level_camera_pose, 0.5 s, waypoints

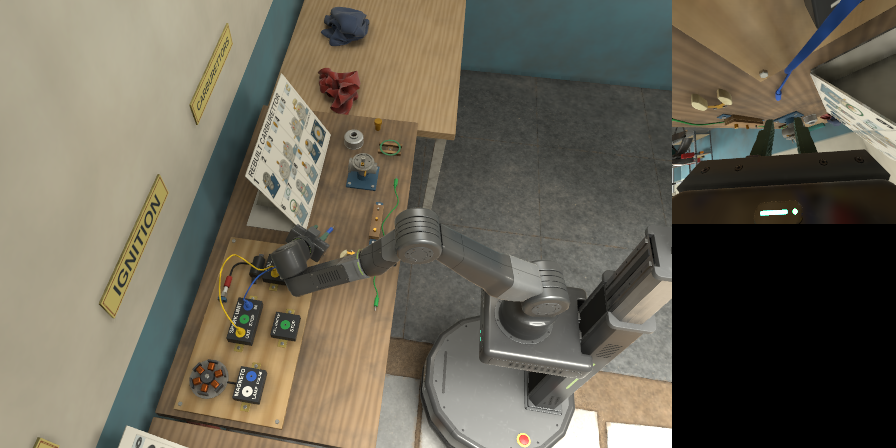R -82 1338 833, 32 60 73, -82 -21 53, 28. Base. Camera 1420, -2 84 54, 100 3 0
R479834458532560573418479553028 B500500500

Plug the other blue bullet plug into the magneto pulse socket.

R482842465544561566417500555028
